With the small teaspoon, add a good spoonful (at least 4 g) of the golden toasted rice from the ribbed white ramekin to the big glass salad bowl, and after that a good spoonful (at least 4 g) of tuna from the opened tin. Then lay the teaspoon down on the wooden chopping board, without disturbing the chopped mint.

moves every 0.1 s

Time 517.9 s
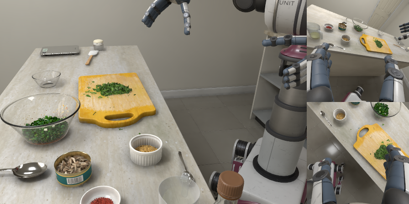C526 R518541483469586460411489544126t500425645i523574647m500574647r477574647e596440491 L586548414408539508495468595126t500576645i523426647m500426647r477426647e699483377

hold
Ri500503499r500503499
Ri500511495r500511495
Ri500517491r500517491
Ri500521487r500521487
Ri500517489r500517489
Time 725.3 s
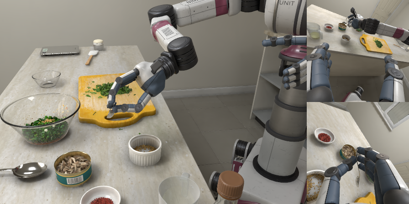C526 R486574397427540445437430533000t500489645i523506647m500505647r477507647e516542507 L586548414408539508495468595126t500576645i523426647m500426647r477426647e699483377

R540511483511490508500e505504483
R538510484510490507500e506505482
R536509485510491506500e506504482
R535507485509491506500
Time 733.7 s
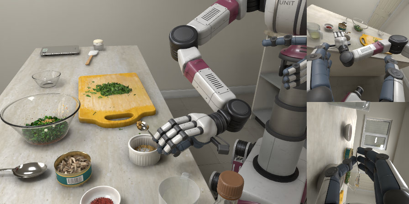C526 R514594385414509450502402478000t500489645i523507647m500505647r477507647e533556479 L586548414408539508495468595126t500576645i523426647m500426647r477426647e699483377

hold
hold
hold
hold
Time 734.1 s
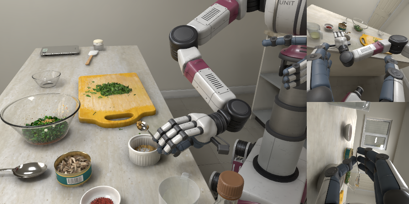C526 R514594385414509450502402478000t500489645i523507647m500505647r477507647e533556479 L586548414408539508495468595126t500576645i523426647m500426647r477426647e699483377

hold
hold
hold
hold
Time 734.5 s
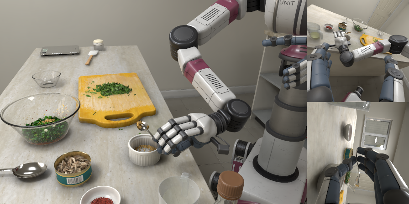C526 R514594385414509450502402478000t500489645i523507647m500505647r477507647e533556479 L586548414408539508495468595126t500576645i523426647m500426647r477426647e699483377

hold
hold
hold
hold
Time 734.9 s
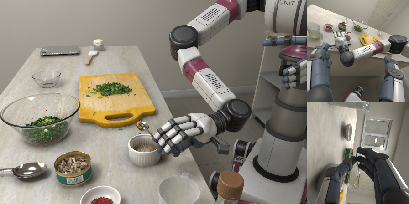C526 R514594385414509450502402478000t500489645i523507647m500505647r477507647e533556479 L586548414408539508495468595126t500576645i523426647m500426647r477426647e699483377

hold
hold
hold
hold
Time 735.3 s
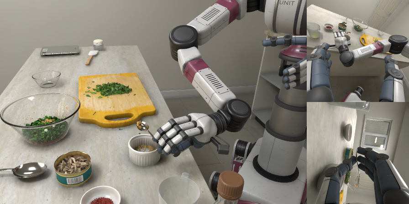C526 R514594385414509450502402478000t500489645i523507647m500505647r477507647e533556479 L586548414408539508495468595126t500576645i523426647m500426647r477426647e699483377

hold
hold
hold
hold
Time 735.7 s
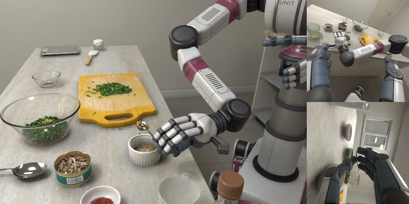C526 R514594385414509450502402478000t500489645i523507647m500505647r477507647e533556479 L586548414408539508495468595126t500576645i523426647m500426647r477426647e699483377

hold
hold
hold
hold
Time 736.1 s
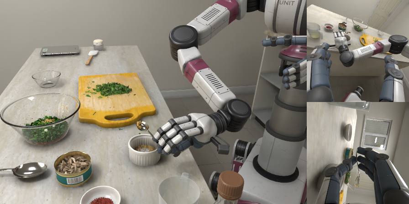C526 R514594385414509450502402478000t500489645i523507647m500505647r477507647e533556479 L586548414408539508495468595126t500576645i523426647m500426647r477426647e699483377

hold
hold
hold
hold
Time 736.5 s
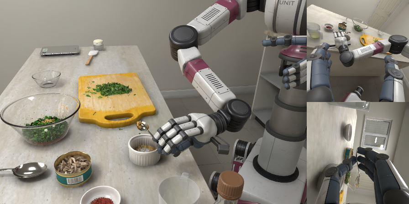C526 R514594385414509450502402478000t500489645i523507647m500505647r477507647e533556479 L586548414408539508495468595126t500576645i523426647m500426647r477426647e699483377

hold
hold
hold
hold
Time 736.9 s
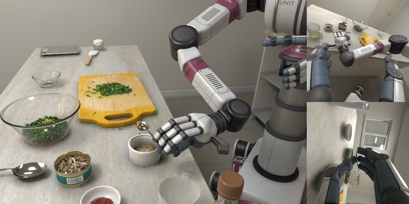C526 R514594385414509450502402478000t500489645i523507647m500505647r477507647e533556479 L586548414408539508495468595126t500576645i523426647m500426647r477426647e699483377

hold
hold
hold
hold
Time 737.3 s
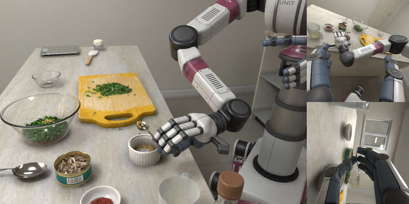C526 R514594385414509450502402478000t500489645i523507647m500505647r477507647e533556479 L586548414408539508495468595126t500576645i523426647m500426647r477426647e699483377

hold
hold
hold
hold
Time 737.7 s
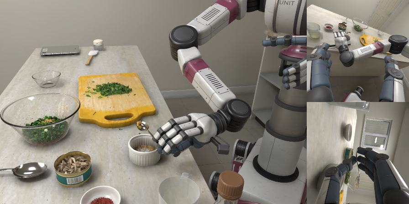C526 R514594385414509450502402478000t500489645i523507647m500505647r477507647e533556479 L586548414408539508495468595126t500576645i523426647m500426647r477426647e699483377

hold
hold
hold
hold
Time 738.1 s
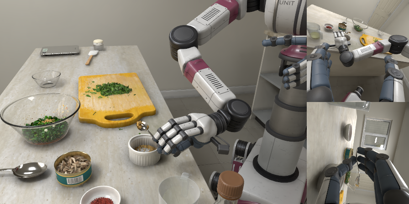C526 R514594385414509450502402478000t500489645i523507647m500505647r477507647e533556479 L586548414408539508495468595126t500576645i523426647m500426647r477426647e699483377

hold
hold
hold
hold
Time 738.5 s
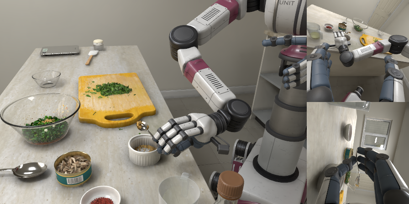C526 R514594385414509450502402478000t500489645i523507647m500505647r477507647e533556479 L586548414408539508495468595126t500576645i523426647m500426647r477426647e699483377

hold
hold
hold
hold
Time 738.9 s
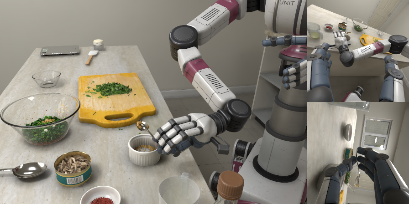C526 R514594385414509450502402478000t500489645i523507647m500505647r477507647e533556479 L586548414408539508495468595126t500576645i523426647m500426647r477426647e699483377

hold
hold
hold
hold
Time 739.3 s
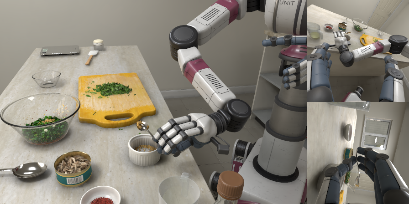C526 R514594385414509450502402478000t500489645i523507647m500505647r477507647e533556479 L586548414408539508495468595126t500576645i523426647m500426647r477426647e699483377

hold
hold
hold
hold
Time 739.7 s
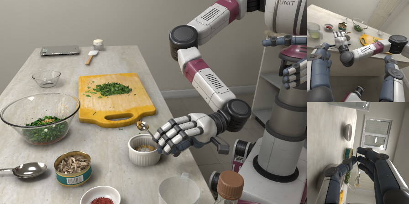C526 R514594385414509450502402478000t500489645i523507647m500505647r477507647e533556479 L586548414408539508495468595126t500576645i523426647m500426647r477426647e699483377

hold
hold
hold
hold
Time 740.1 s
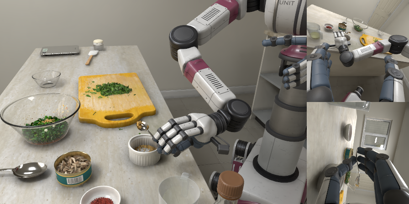C526 R514594385414509450502402478000t500489645i523507647m500505647r477507647e533556479 L586548414408539508495468595126t500576645i523426647m500426647r477426647e699483377

hold
hold
hold
hold
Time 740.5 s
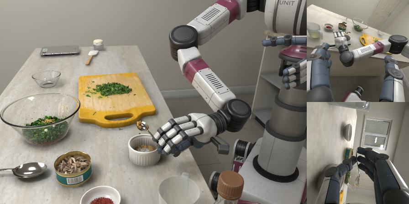C526 R514594385414509450502402478000t500489645i523507647m500505647r477507647e533556479 L586548414408539508495468595126t500576645i523426647m500426647r477426647e699483377

R496494501
R492487503
R487480504
R483476505500501500500e487488511
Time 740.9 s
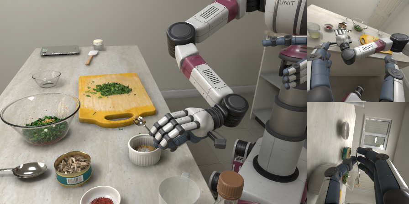C526 R511589386414509450502402478000t500489645i523507647m500505647r477507647e530553481 L586548414408539508495468595126t500576645i523426647m500426647r477426647e699483377

R478474506e486487513
R475476508e486487514
R470480509500501501500
R467486511500501500500
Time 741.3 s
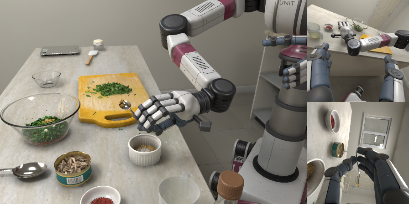C526 R502580388413509451502402478000t500489645i523507647m500505647r477507647e524547487 L586548414408539508495468595126t500576645i523426647m500426647r477426647e699483377

R463492512500502500500
R461497512
R460499512499501500500e492497516
R460500512499501500500e493497517
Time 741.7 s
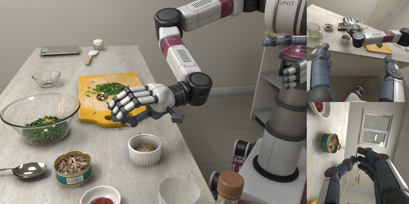C526 R484577393412509453502402479000t500489645i523507647m500505647r477507647e520544494 L586548414408539508495468595126t500576645i523426647m500426647r477426647e699483377

R460501513500501500500e494497514
R460500512500501500500e495496512
R460501512500501500500e496497510
R460501512e496496508
